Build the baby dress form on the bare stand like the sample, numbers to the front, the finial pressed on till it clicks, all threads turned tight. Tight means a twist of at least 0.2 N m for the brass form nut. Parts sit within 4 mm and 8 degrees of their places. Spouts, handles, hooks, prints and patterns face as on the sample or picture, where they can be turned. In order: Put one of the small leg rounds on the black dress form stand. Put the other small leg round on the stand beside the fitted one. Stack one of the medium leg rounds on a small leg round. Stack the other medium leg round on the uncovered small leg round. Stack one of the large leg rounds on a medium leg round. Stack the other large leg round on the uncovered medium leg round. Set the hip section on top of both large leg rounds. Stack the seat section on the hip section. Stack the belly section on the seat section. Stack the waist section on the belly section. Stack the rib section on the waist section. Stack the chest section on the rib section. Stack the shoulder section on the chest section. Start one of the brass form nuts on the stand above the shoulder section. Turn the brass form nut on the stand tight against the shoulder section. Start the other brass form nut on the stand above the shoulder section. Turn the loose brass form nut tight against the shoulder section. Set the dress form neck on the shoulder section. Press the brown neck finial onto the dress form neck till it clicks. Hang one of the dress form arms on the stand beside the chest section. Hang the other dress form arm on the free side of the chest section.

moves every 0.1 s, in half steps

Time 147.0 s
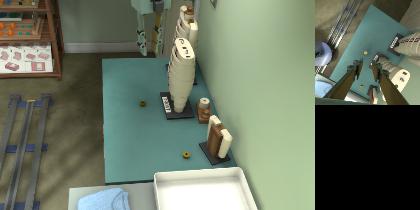C541 R503680533501600500584499554036e426542460

R460608499500464503500
R474612499500464503500
R487614499500464503500
R498614501501464502500
R507608500501468502500
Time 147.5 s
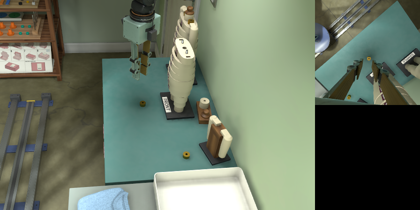C541 R497710533500600499562501579036e432552468

R512598499502472499500
R514580499502482499500
R513566501502492499500
R513550501502498499500
R510538500
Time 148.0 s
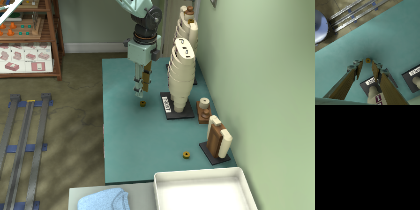C541 R500730533499600499550501587036e439565474

R507524500
R503514500
R500504500
hold
hold
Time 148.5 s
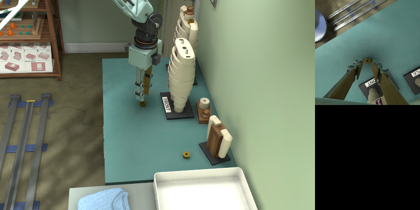C541 R501734533500600500550500587036e441567475

R501520502
R501540502
R500550500
R499542498
R500528500
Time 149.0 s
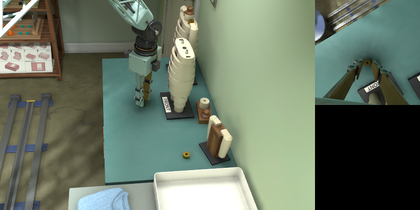C541 R501742533500600500550501587036e443572477

R500520500
R500510500
hold
hold
R500498500500500500474
